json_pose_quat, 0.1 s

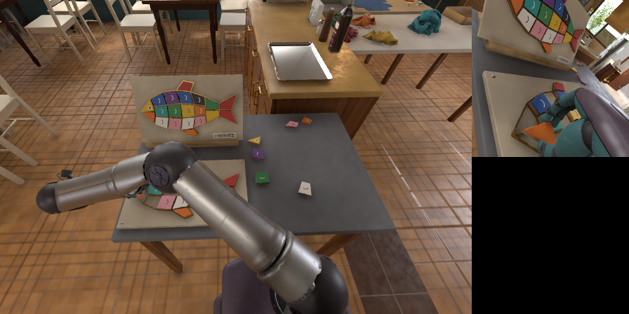R 395 472 55, 13 -18 -98, 67 -71 22, 27, tips 15 26 124, 24 67 125, 7 68 125, -10 43 56, -22 42 51. Base. Head -3 52. Camera 17 153 704, 62 -3 -79, -5 -100 0
{"arm": {"position": [0.395, 0.472, 0.055], "rotation": [0.108, 0.923, 0.368, 0.027], "gripper": 0.027, "thumb": [0.015, 0.026, 0.124], "index": [0.024, 0.067, 0.125], "middle": [0.007, 0.068, 0.125], "ring": [-0.010, 0.043, 0.056], "little": [-0.022, 0.042, 0.051]}, "base": [0.000, 0.000, 0.000], "head": [-0.049, 0.903]}

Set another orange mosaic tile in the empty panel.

{"arm": {"position": [0.395, 0.472, 0.052], "rotation": [0.109, 0.923, 0.368, 0.028], "gripper": 0.012, "thumb": [0.016, 0.037, 0.121], "index": [0.023, 0.061, 0.124], "middle": [0.006, 0.061, 0.123], "ring": [-0.010, 0.044, 0.056]}, "head": [-0.052, 0.902]}
